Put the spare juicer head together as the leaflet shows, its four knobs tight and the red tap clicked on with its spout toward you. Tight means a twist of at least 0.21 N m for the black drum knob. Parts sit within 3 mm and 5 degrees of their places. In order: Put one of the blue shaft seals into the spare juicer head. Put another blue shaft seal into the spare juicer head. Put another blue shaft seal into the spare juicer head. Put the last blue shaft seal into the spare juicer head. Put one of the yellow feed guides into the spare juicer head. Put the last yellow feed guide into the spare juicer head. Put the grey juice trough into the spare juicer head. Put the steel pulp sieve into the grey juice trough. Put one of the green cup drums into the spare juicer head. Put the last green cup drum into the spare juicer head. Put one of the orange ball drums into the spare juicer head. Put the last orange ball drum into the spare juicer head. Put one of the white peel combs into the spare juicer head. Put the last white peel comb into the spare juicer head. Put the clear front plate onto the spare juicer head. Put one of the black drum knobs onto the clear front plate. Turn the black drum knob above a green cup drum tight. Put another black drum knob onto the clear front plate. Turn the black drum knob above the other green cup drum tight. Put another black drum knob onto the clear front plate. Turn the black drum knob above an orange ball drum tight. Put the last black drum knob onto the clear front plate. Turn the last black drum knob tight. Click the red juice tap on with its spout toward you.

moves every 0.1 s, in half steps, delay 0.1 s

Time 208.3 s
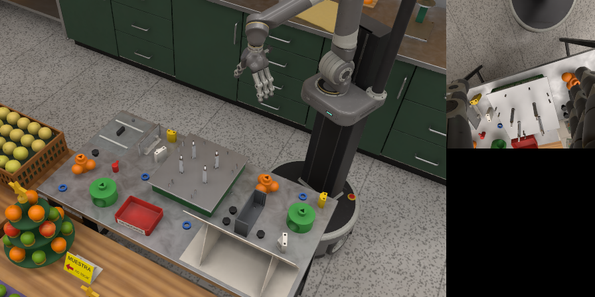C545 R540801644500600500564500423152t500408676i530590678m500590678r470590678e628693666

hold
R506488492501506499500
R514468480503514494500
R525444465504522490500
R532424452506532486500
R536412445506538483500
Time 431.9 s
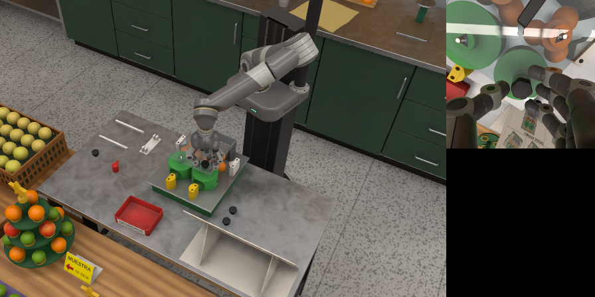C545 R494840567500600501599500511045t500467676i530525677m500536679r470525677e576727600

R499460501i500505501e525510500
R480448508500484500500e514512495
R447458520500458500500e479504487
R416482531500438500500r500501500e432482487
R397508538500426500500
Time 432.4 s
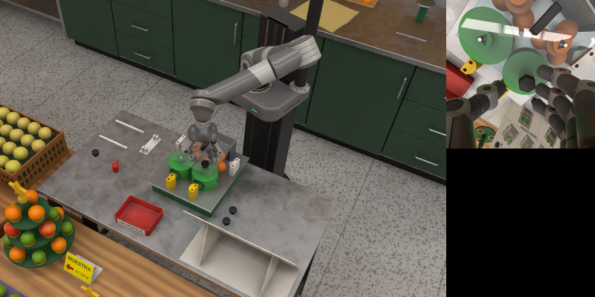C545 R486831570499600500595501533045t500465676i530532678m500533679r470532678e572726599

R396522542500422500500
R397526541500424500500
R399526539500424500500
R399526539499424501500
R399524539499424501500
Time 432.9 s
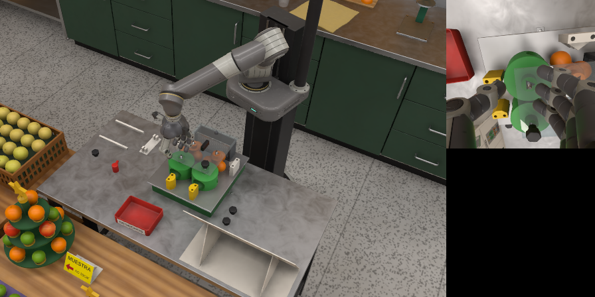C545 R458837582501600501548499588045t500465676i530532678m500533679r470532678e539721600

R399524539499424501500
R399526539499422501500
R397528541499420501500
R396528542499422501500
R393528542499420501500
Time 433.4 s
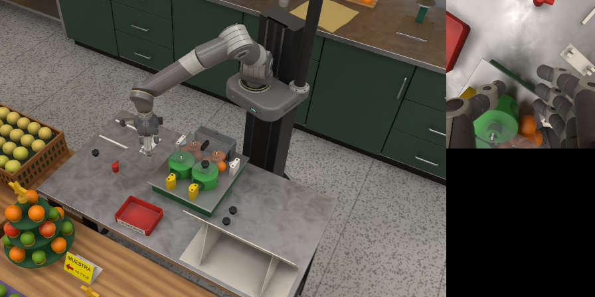C545 R430845593501600501474500597045t500465676i530532678m500533679r470532678e510725605

R395528541499420501500
R396528542499420501500
R396528542499420501500
R393528542499420501500
R393530542499420501500
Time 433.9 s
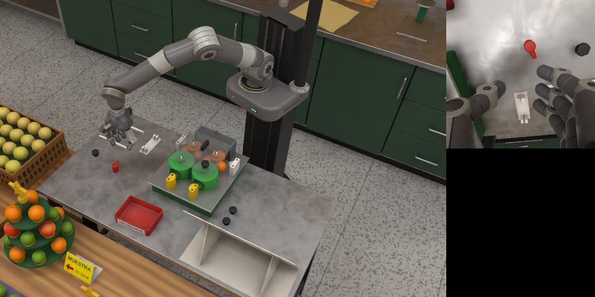C545 R400852605501600501414500551045t500465676i530532678m500533679r470532678e483736617

R395530541499420501500
R399532539499422501500
R409542535499430501500
R426554527499444501500
R453564518499464501500
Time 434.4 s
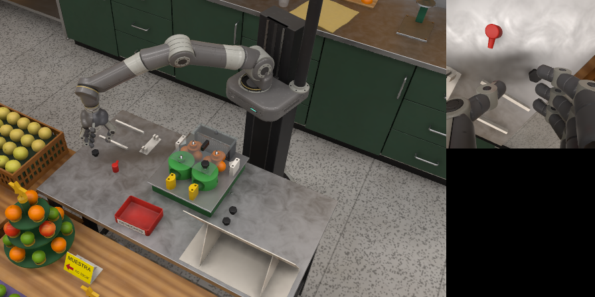C545 R373862617501600501402501481045t500465676i530532678m500533679r470532678e462759631

R479564507499482501500
R492550500
R497532497500498503500
R501516499
hold
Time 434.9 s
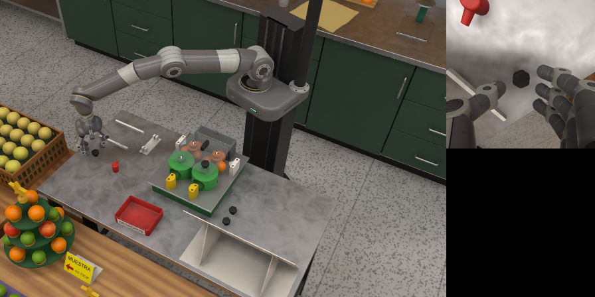C545 R368875618501600500405501468045t500465676i530532678m500533679r470532678e458768633

hold
hold
R499516499500502500500
R500530497
R500532500500502500500
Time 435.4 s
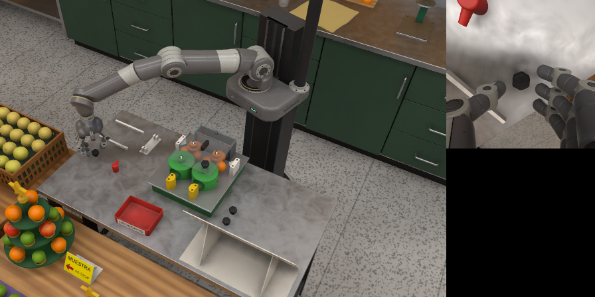C545 R368877618501600500405501469045t500465676i530532678m500533679r470532678e458770633

R499522499499502501500
R500512500
hold
hold
hold
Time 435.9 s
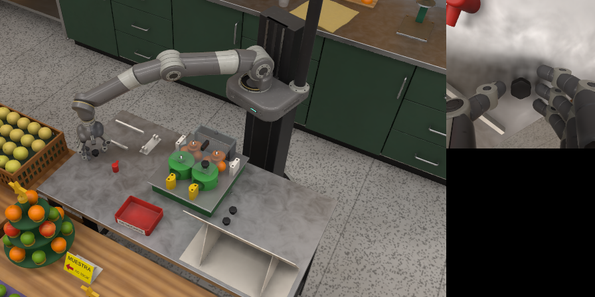C545 R368882618500600500405500470045t500465676i530532678m500533679r470532678e457772633

Rt500509500i500491500m500490500r500492500
R500502500t500501500i500499500m500498500r500499500
Rt500504499i500497499m500497499r500498500
Rt500505500i500494500m500494499r500495500
Rt500505500i500495500m500494500r500495500
Rm500495500r500495500
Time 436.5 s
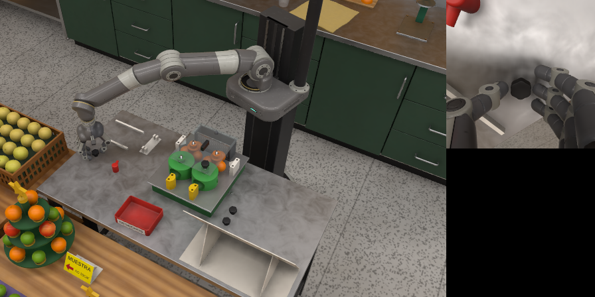C545 R368882618500600500405500470032t500471676i530526678m500526678r470527678e457772633

Rt500505500i500496500m500496500r500495500
Rt500501500i500499500m500499500r500499500
Rt500504499i500498499m500498499r500499499
Rt500506498i500498499m500496499r500499499
Ri500497499m500495498r500498499
Rt500507498i500497500m500494499r500497500
